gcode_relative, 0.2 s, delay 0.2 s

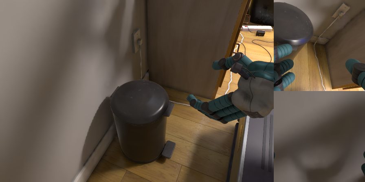R 711 -198 884, 88 47 -7, 48 -88 5, 202, tips 0 -119 232, 37 116 235, 0 116 235, -37 116 235. L 490 31 505, 72 -42 -55, -12 -86 50, 119, tips 0 75 232, 37 -72 235, 0 -72 235, -37 -72 235. Camera 475 569 988, 34 -61 -71, -90 -44 -6

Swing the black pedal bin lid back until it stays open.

T1 G91 G1 X0.0 Y-0.4 Z-0.1
T2 G91 G1 X4.6 Y-8.6 Z-24.7 A0.5 B1.6 C0.5 S119.7
